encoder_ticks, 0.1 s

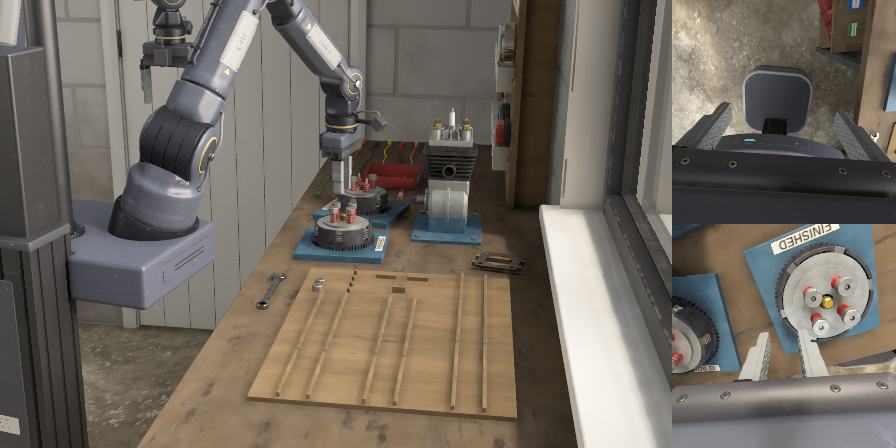R joints -6 30 -37 101 -1 45 68, 430 -385 121, 1 -1 -100, -100 6 -1, 29. L joints -46 28 -6 93 -13 74 46, 377 -20 291, 0 0 -100, 0 -100 0, 110. Torso joints 531. Base. Camera -1390 -1011 668, 90 31 -31, 33 -94 0
1984,2384,1627,3199,2036,2556,2818,29,1520,2363,1984,3101,1902,2887,2574,110,531,0,0,2048

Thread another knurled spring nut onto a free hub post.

2051,2296,1670,3300,1962,2517,2560,29,1520,2363,1984,3101,1901,2887,2574,110,531,0,0,2048
